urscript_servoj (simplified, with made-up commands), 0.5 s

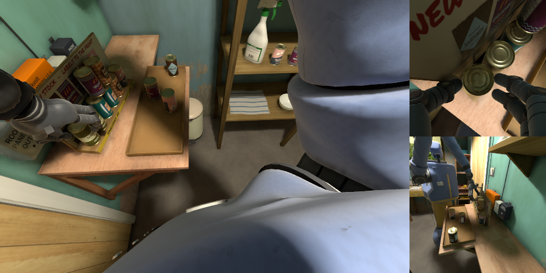R joints 146 -10 -117 126 -45 6 -57, 534 205 105, 42 5 -91, 17 -99 2, 53, tips 0 -39 176, 15 38 178, -15 37 178. Torso joints 549. Base. Camera 117 -30 501, 49 -23 -84, -42 -91 0
servoj([2.5410, -0.1761, -2.0384, 2.1990, -0.7856, 0.0977, -1.0002])
rq_move(166)
set_thumb([0.000, -0.039, 0.176])
set_index([0.015, 0.038, 0.178])
set_middle([-0.015, 0.037, 0.178])
set_torso([0.549])
set_base([0.000, 0.000, 0.0000])

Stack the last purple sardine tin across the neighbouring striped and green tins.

servoj([2.5982, -0.1322, -2.0066, 2.2114, -0.8038, 0.1752, -0.9611])
set_thumb([0.000, -0.038, 0.176])
set_index([0.015, 0.037, 0.178])
set_base([0.000, 0.000, -0.0001])
